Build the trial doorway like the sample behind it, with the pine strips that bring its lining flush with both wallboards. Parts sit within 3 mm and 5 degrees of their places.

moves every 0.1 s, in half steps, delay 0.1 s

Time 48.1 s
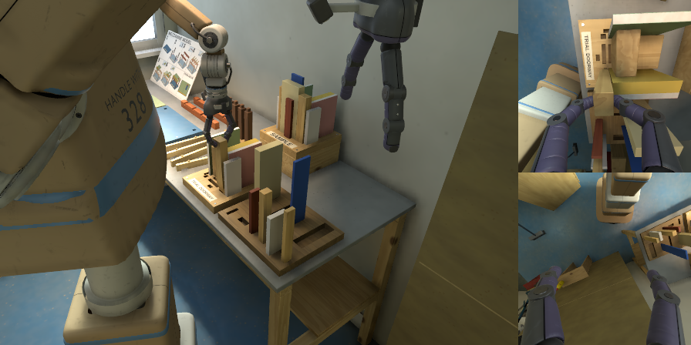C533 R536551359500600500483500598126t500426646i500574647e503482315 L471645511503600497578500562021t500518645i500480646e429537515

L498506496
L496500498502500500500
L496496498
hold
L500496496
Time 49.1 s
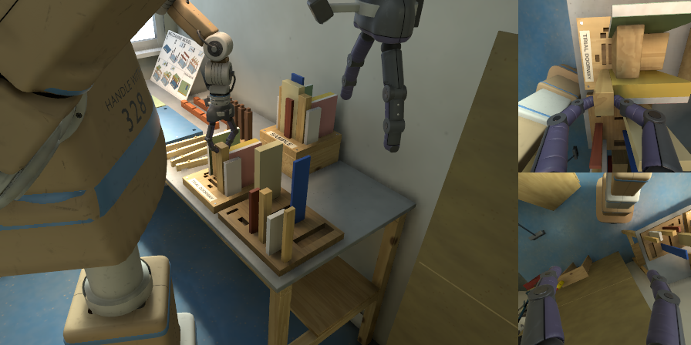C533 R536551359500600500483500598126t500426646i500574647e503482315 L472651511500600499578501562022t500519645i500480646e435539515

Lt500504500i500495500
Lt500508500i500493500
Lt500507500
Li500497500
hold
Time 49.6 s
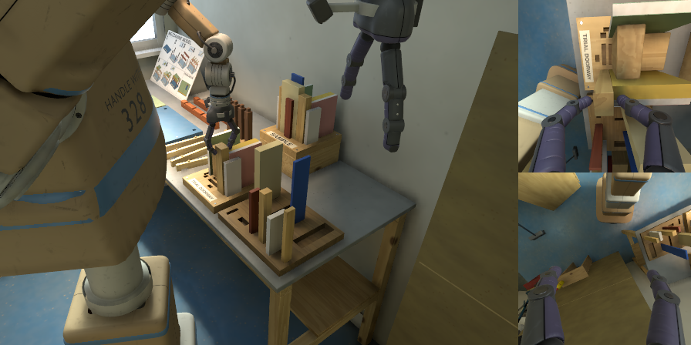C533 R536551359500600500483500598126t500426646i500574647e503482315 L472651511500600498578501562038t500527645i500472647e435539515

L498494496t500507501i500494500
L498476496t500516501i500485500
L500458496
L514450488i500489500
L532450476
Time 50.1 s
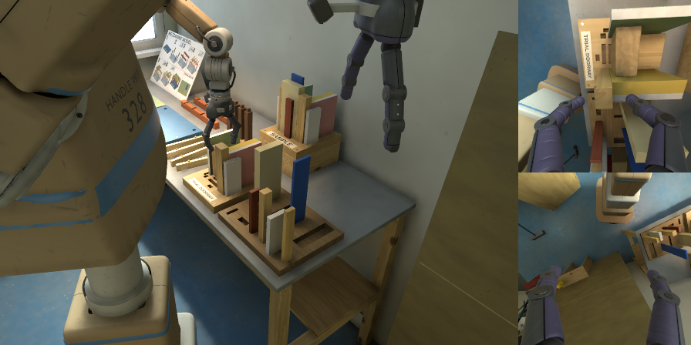C533 R536551359500600500483500598126t500426646i500574647e503482315 L472646510500600498578501562066t500542646i500460647e433538515

L560456463
L582462449502500500500
L597470441
L599476439
L599478437
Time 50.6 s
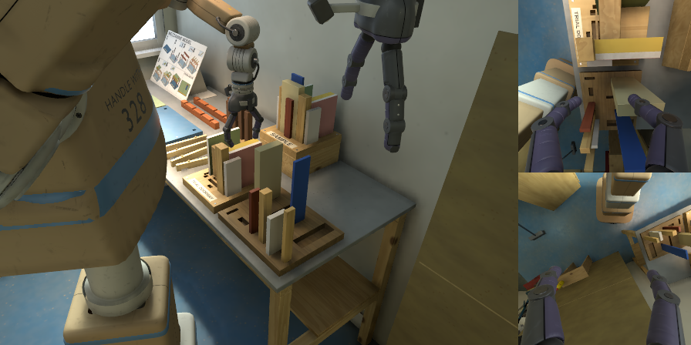C533 R536551359500600500483500598126t500426646i500574647e503482315 L492637499500600499578500562070t500544646i500457647e446536513

L599478437
L597480437502500500500
L601480437
L597482439
L587482445
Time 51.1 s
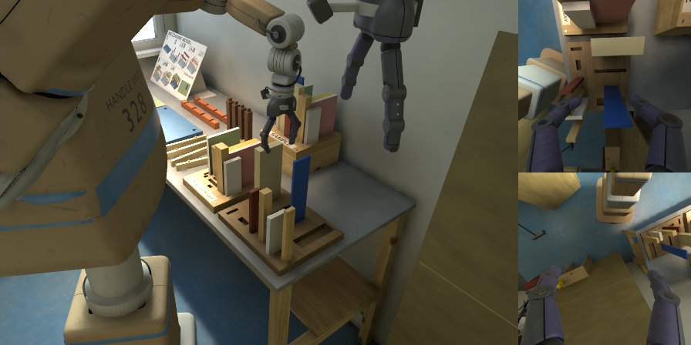C533 R536551359500600500483500598126t500426646i500574647e503482315 L518632483500600500578500563070t500544646i500457647e471536501

L564486459
L542488472
L518494486
L504496494
hold
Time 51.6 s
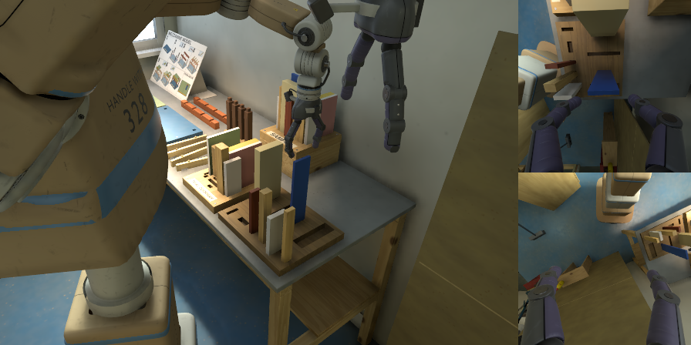C533 R536551359500600500483500598126t500426646i500574647e503482315 L531630476500600500578500563070t500544646i500457647e484536488

L496496498
hold
hold
L496510496t500499500i500501500
L494524496t500495500i500507500
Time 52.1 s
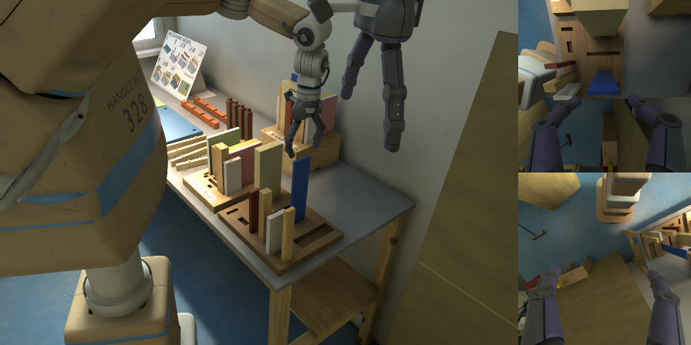C533 R536551359500600500483500598126t500426646i500574647e503482315 L531630476500600500578500562070t500544646i500457647e484536488

L494534496t500500499i500501500
L496536498t500494499i500509499
L498530498t500496500i500505500
L496520498t500495500
L496508496500502498500t500495500i500505500
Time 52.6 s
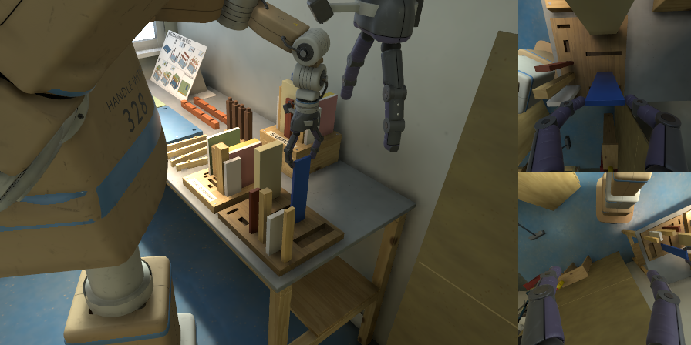C533 R536551359500600500483500598126t500426646i500574647e503482315 L531639476500600500578500562057t500538646i500464646e485541486

L496500498t500495500i500500501
Li500508499
Lt500484496i500526493
Lt500473491i500543483
Lt500468489i500546480
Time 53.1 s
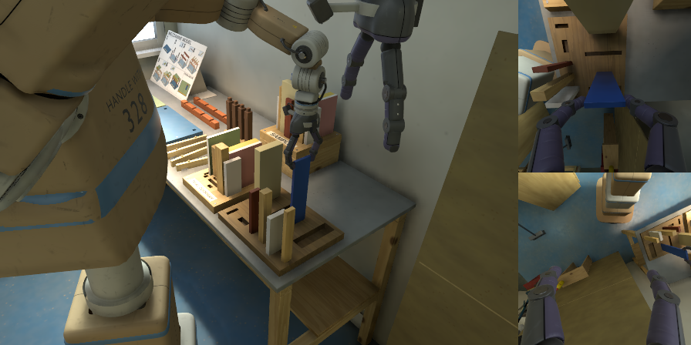C533 R536551359500600500483500598126t500426646i500574647e503482315 L531640476500600500579500562052t500535646i500466646e485542486

Lt500467488i500547479
L498492496t500468489
L498474496
L498456496e502472502
L496452498e502468504
L496460498
L496474498
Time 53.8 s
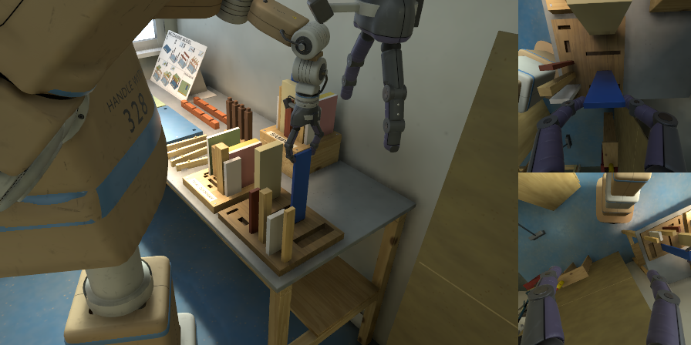C533 R536551359500600500483500598126t500426646i500574647e503482315 L531634476501600500579500562051t500534645i500466646e484538488

hold
hold
hold
L476488502500494500500
L450480508500486500500
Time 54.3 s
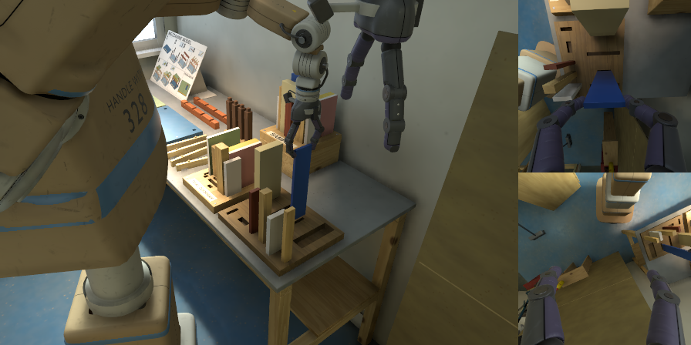C533 R536551359500600500483500598126t500426646i500574647e503482315 L531631476501600500579500562051t500534645i500466646e484536488

L416476519498472500500
L390478527498458500500
L378484529498450500500
L374490531496446502500
L372494531496444502500
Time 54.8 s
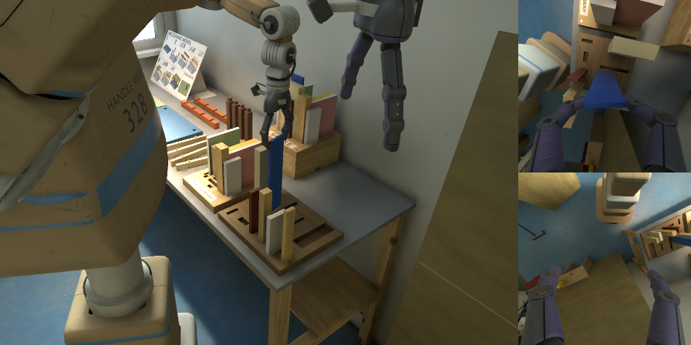C533 R536551360500600500483500598126t500426646i500574647e503482315 L510627481502600499558500581051t500534645i500466646e466534505

L372496531496444502500
L374496533496444502500
L374496541496444502500
L380496553496444500500
L391498567496444500500
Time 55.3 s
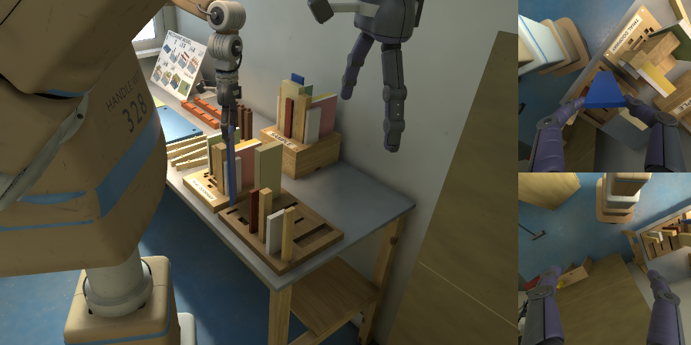C533 R536551359500600500483500598126t500426646i500574647e503482315 L477627491503600497512503599051t500534645i500466646e432535515

L407498585496442500500
L425498597498442500500e410498479
L447500598498446502500e448504482
L467502590498448502500e480506494
L499508576498454500500
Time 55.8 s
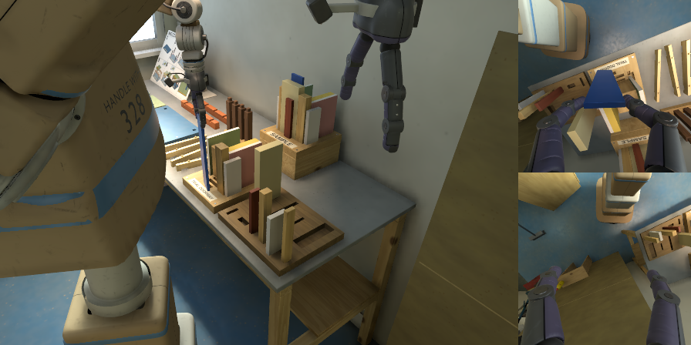C533 R536551359500600500483500598126t500426646i500574647e503482315 L455627513505600495462507592051t500534645i500466646e404534512

L523516558500462500500
L534516538502478500500
L530512520502492500500
L514504506
L502498500
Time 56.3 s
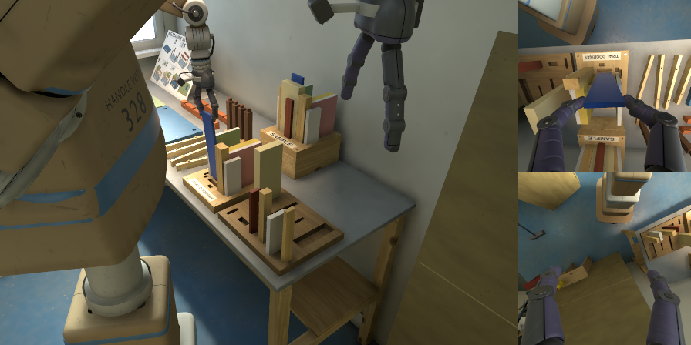C533 R536551360500600500482500598126t500426646i500574647e503482315 L460631528506600495438508578051t500534645i500466646e412535514

hold
hold
hold
hold
hold
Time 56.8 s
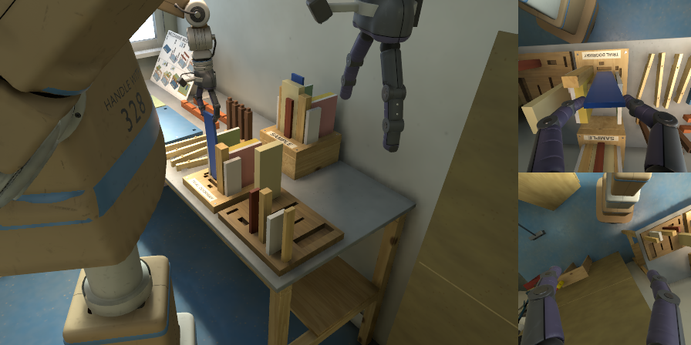C533 R536551359500600500483500598126t500426646i500574647e503482315 L461632528506600495438507578051t500534645i500466646e413535514

L502500496502498496500
L506504496504498494500
L504506498504500496500
L500506498
L496504500
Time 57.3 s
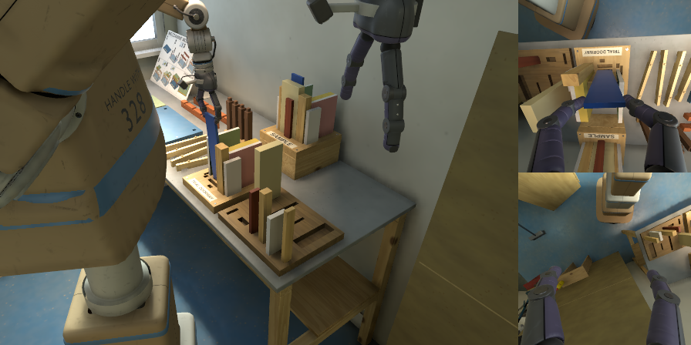C533 R536551359500600500483500598126t500426646i500574647e503482315 L462633528508600497438507578051t500534645i500466646e412535514

L496500502
L502502492504500504500
L510506482506500508500
L510504482504500508500
L504498492502500504500
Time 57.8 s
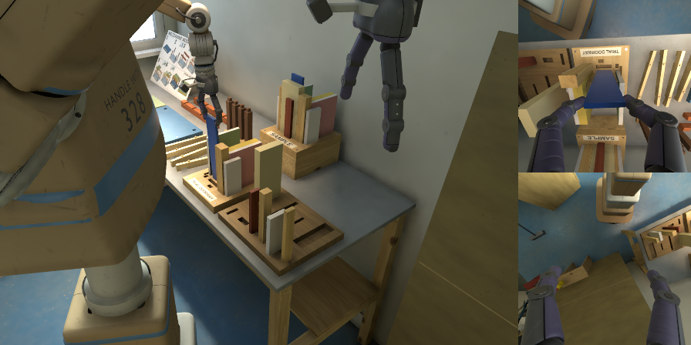C533 R536551359500600500483500598126t500426646i500574647e503482315 L463635527506600500438504578051t500534645i500466646e415535515

hold
hold
L506504494500500504500
L516512490502500510500t500476493i500537487
L516514492t500491499i500513498
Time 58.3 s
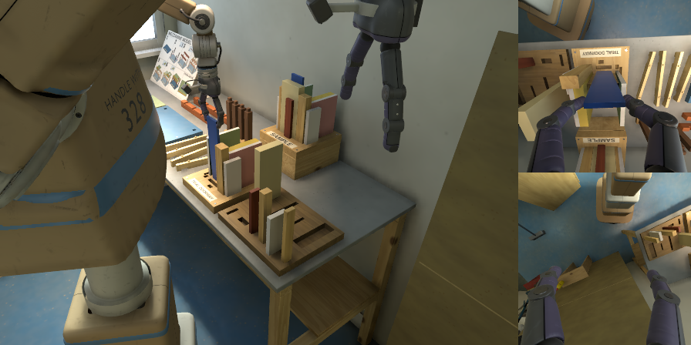C533 R535551359500600500483500598126t500426646i500574647e503482315 L464636527503600500438502578051t500534645i500466646e418535515

L506510494t500501500i500499500
L496504496t500503500i500497500
Lt500505500i500495500
L496498498t500508500i500492500
Lt500507500
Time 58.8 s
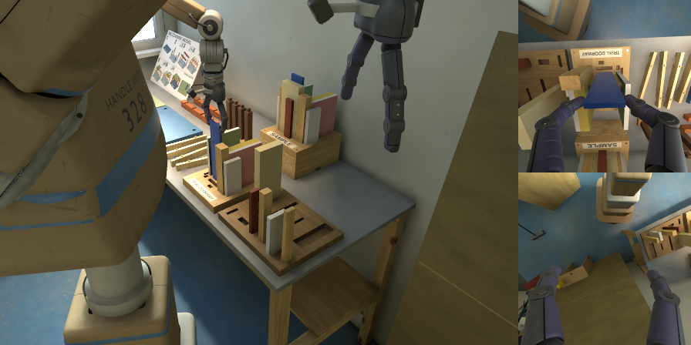C533 R536551359500600500482500598126t500426646i500574647e503482315 L466639526499600501438499578058t500537646i500463646e423536515

Lt500504500i500496500
hold
hold
hold
hold
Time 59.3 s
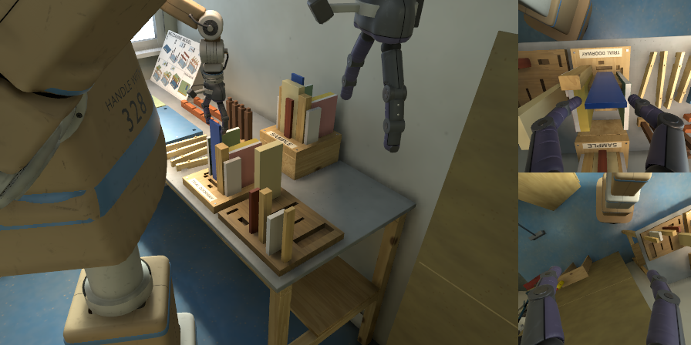C533 R536551359500600500483500598126t500426646i500574647e503482315 L466639526499600501438499578070t500544646i500457646e424536515

hold
L498476498t500504500i500495500
L502454496500504500500t500516500i500484500
L510448492500522500500
L522456488500542502500t500511500
L534470482500554502500
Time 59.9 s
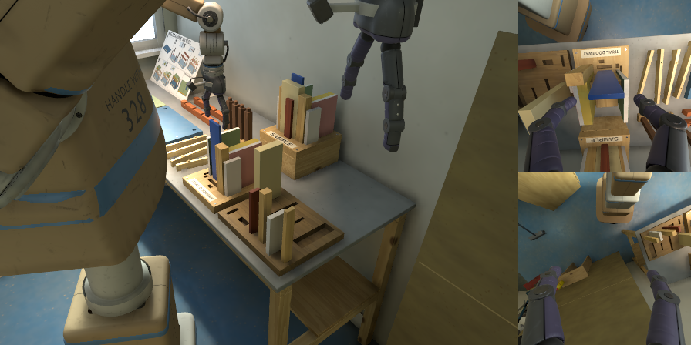C533 R536551359500600500483500598126t500426646i500574647e503482315 L467632526500600501443499582093t500556646i500446647e421535515

L544484478498558500500
L548494472498562500500
L550500470500560500500
L554504468500560500500
L556506467500560500500e568496495
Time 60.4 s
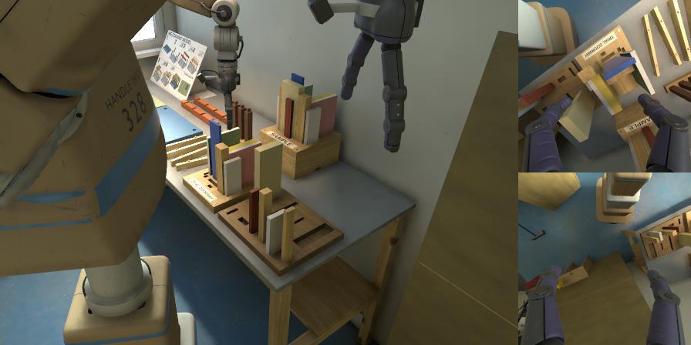C533 R536551359500600500483500598126t500426646i500574647e503482315 L478629520499600500491500600101t500559646i500442647e431535516

L556508467500562500500
L558510467500562498500
L556512467500560498500
L558510465500560500500
L558510465500562500500
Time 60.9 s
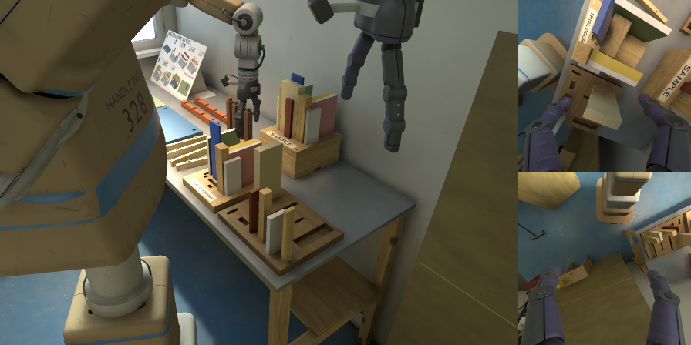C533 R536551359500600500483500598126t500426646i500574647e503482315 L494632512500600500545500589101t500559646i500442647e447535513

L556512467500558498500
L550510468500542498500
L538508474500522500500
L522502484
hold
